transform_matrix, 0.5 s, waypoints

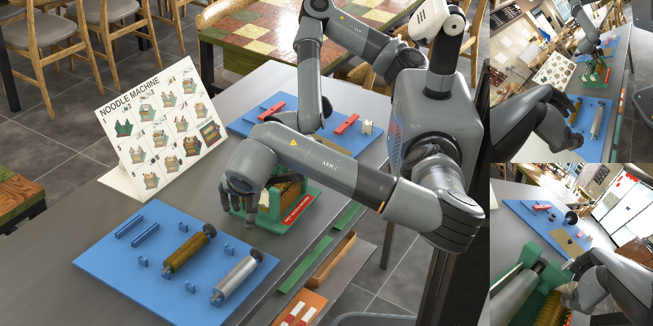R 370 -140 111, 0 0 -100, -44 -90 0, 30, tips 17 24 123, 26 72 124, 6 69 125, -14 64 121. L 469 360 342, -1 0 -100, -34 94 0, 41, tips 16 -18 124, 26 -75 125, 6 -76 124, -15 -75 121. Base. Camera 377 1322 1172, 8 -80 -59, -100 -10 0
right matrix: 0.897 -0.442 -0.002 0.370 -0.442 -0.897 -0.002 -0.140 -0.001 0.002 -1.000 0.111; gripper: 0.030; thumb: 0.017 0.024 0.123; index: 0.026 0.072 0.124; middle: 0.006 0.069 0.125; ring: -0.014 0.064 0.121
left matrix: -0.939 -0.343 -0.009 0.469 -0.343 0.939 0.000 0.360 0.009 0.003 -1.000 0.342; gripper: 0.041; thumb: 0.016 -0.018 0.124; index: 0.026 -0.075 0.125; middle: 0.006 -0.076 0.124; ring: -0.015 -0.075 0.121
base: 0.000 0.000 0.000

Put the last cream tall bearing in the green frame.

right matrix: 0.748 -0.664 0.000 0.381 -0.664 -0.748 -0.001 -0.161 0.000 0.001 -1.000 0.223; gripper: 0.031; thumb: 0.017 0.023 0.123; index: 0.026 0.071 0.124; middle: 0.006 0.070 0.125; ring: -0.015 0.070 0.121
left thumb: 0.017 -0.018 0.124
